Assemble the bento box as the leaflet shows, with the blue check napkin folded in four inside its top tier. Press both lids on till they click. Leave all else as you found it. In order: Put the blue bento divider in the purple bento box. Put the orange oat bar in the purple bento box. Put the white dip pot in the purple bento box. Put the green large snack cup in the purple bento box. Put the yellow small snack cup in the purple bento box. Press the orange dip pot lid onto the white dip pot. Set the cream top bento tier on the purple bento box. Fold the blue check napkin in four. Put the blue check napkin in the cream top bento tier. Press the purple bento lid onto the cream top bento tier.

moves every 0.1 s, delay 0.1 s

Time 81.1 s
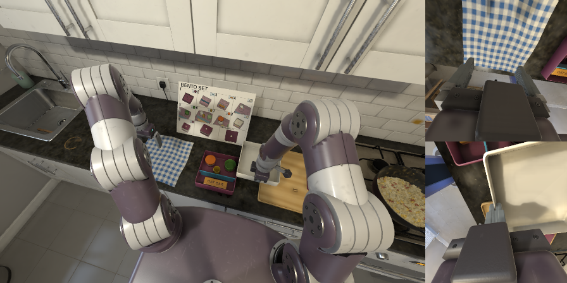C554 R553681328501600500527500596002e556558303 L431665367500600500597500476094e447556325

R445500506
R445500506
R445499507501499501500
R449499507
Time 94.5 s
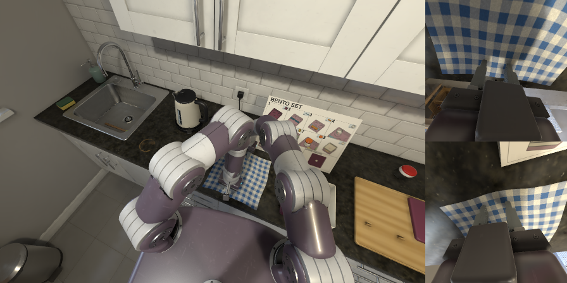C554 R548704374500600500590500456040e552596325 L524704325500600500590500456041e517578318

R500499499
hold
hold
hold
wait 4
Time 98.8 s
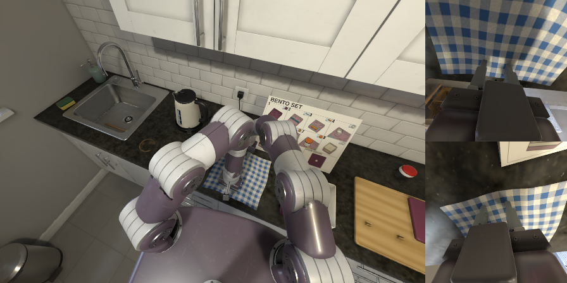C554 R548704373500600500590500456040e552596325 L524704325500600500590500456041e517578318

hold
hold
hold
hold
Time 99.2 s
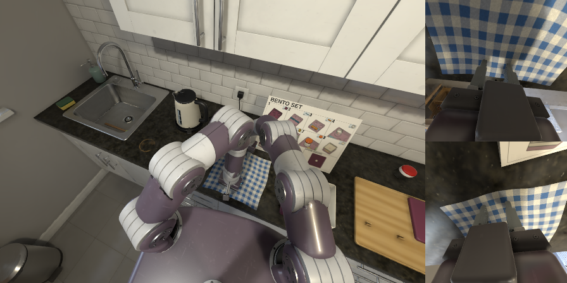C554 R548704373500600500590500456040e552596325 L524704325500600500590500456041e517578318

R500502499 L500500499
R500504499 L500501499
R500504499 L500503500500500500497
R500503499 L499504500500500500509
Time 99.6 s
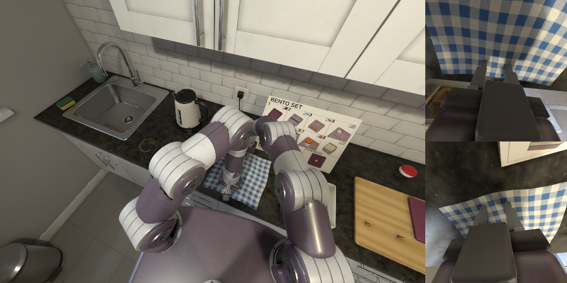C554 R548705374500600500590500456040e552597325 L525704325500600500590500456040e517579318

hold
hold
hold
hold
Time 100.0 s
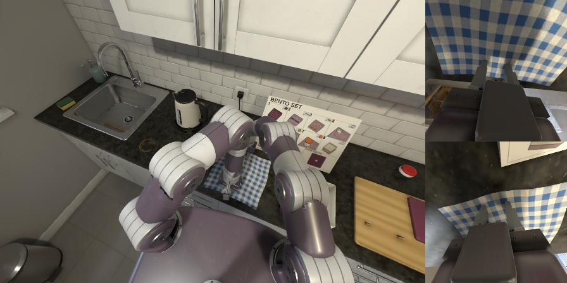C554 R548706374500600500590500456040e552598326 L525704326500600500590500456039e517579319

hold
R499501499500500500490 L500504499500500500493
R499501499500500500490 L500503499
R500502499500500500490 L499502499500500500490
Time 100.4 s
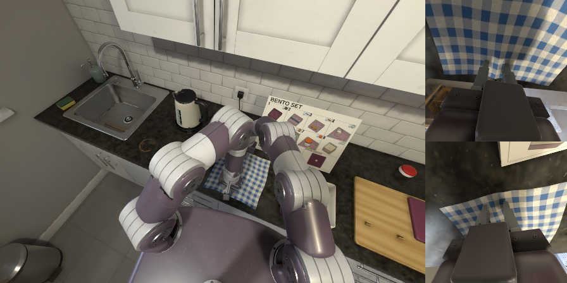C554 R548706374500600500590500456030e552598326 L525704326500600500590500456032e517579319

hold
R500502499500500500492 L499502499500500500492
hold
R500502499500500500494 L499502499500500500494
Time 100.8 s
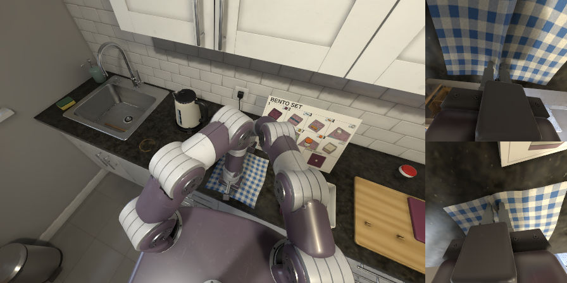C554 R548706374500600500590500456015e552598326 L525704326500600500590500456015e517579319

hold
R500502499500500500495 L499502499500500500495
hold
hold
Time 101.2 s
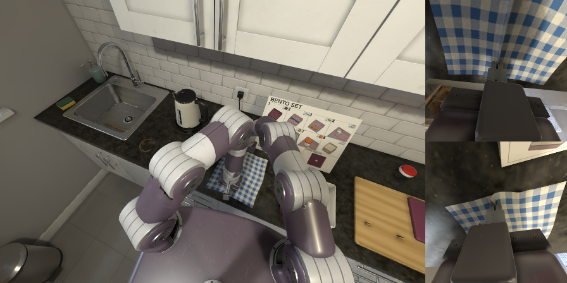C554 R548706374500600500590500456002e552598326 L525704326500600500590500456002e517579319

R500501499 L500501499
R500500499 L500500499
hold
hold
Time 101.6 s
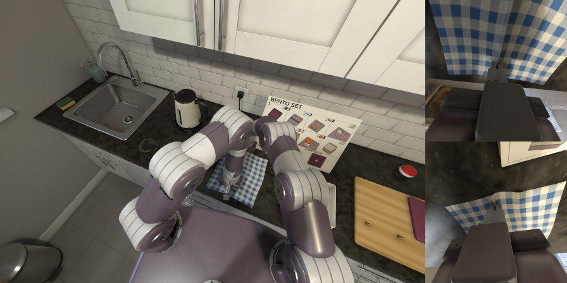C554 R548706374500600499590500456002e552598325 L525704325500600500590500456002e517579318

hold
hold
hold
hold
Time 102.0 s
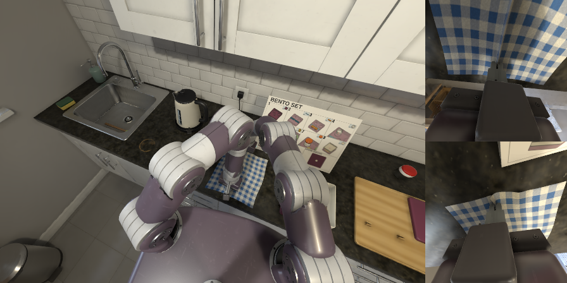C554 R548706374500600500590500456002e552598325 L525704325500600500590500456002e517579318

hold
hold
hold
hold
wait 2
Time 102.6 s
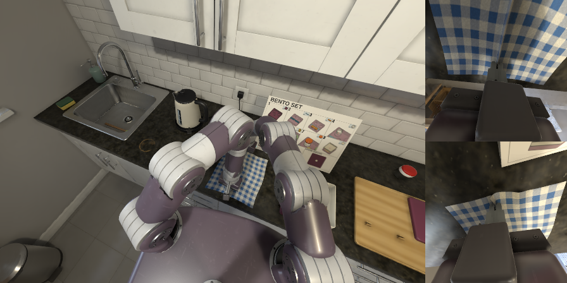C554 R548706374500600500590500456002e552598325 L525704325500600500590500456002e517579318

hold
hold
R499493499 L499493500
R498483499 L498483500
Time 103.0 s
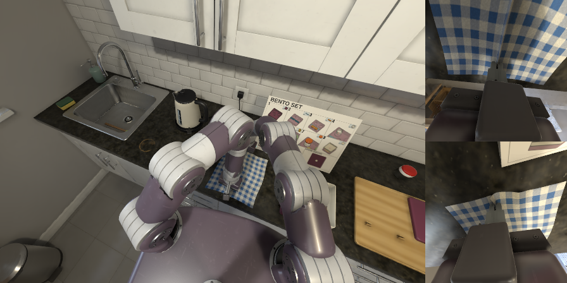C554 R548706374500600500590500456002e552598325 L525704325500600500590500456002e517579318

R496470500 L496470501
R493458501 L494459502
R490450503 L491451503
R488447504 L489448504
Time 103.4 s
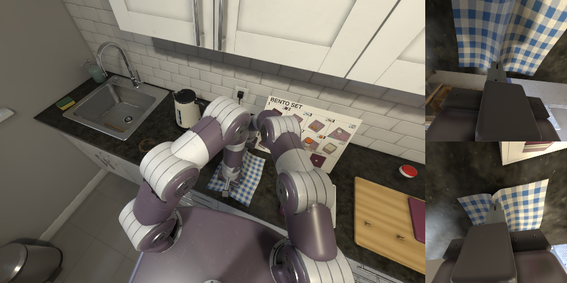C554 R547694374500600500590500456002e551589323 L523692326500600500590500456002e511568315

R487447505 L487447506
R487450505 L488450506
R491464503 L491464504
R498481501 L497481501
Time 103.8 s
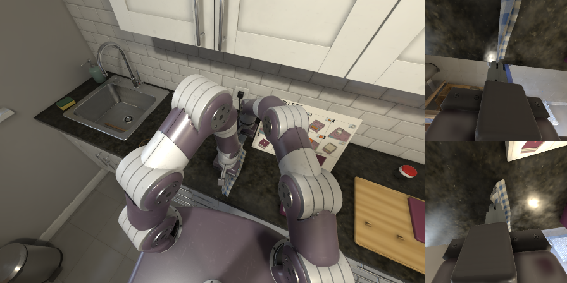C554 R542672377500600500590500456002e549576319 L518671328501600500590499456002e499550308

R509501496 L509500496
R520514491 L520515490
R532522484 L532522483
R540523480 L540523479
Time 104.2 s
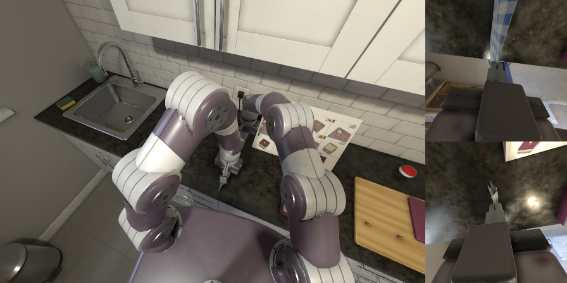C554 R545671375500600499590500456002e551574318 L521669327500600500590500456002e501550306

R542524478 L543525478
R542527477 L542528477
R540531479 L540532478
R537534481 L537535481
